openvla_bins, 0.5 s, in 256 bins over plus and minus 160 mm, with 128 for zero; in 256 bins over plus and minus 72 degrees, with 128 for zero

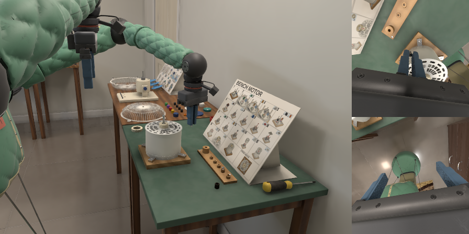R -229 -103 744, -3 94 35, 22 35 -91, 110. L 59 16 1041, -2 94 35, -75 22 -62, 8. Camera 540, 3 -94 -35

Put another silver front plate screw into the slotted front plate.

128 128 128 128 128 128 255 97 113 147 129 93 115 0
